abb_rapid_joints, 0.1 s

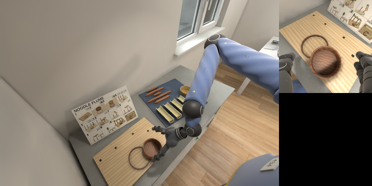R joints 90 31 -120 143 -41 -57 -137, 511 29 930, 48 44 -76, 70 -72 2, 152, tips 0 -92 176, 15 91 178, -15 91 178. Torso joints 761. Base. Camera 279 275 1678, 59 -41 -69, -62 -78 -7
MoveAbsJ [90.4,30.7,-119.9,142.9,-40.9,-57.3,-136.9], vmax, fine, tool0;
g_MoveTo 152.3;
Set_thumb [0.0,-92.2,176.4];
Set_index [15.2,90.8,177.7];
Set_middle [-15.2,90.9,177.6];
Set_torso [761.0];
Set_base [0.0,0.0,0.0];

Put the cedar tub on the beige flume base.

MoveAbsJ [88.4,33.2,-119.7,141.6,-38.8,-54.8,-141.9], vmax, fine, tool0;
Set_thumb [0.0,-91.7,176.6];
Set_middle [-15.2,90.8,177.7];
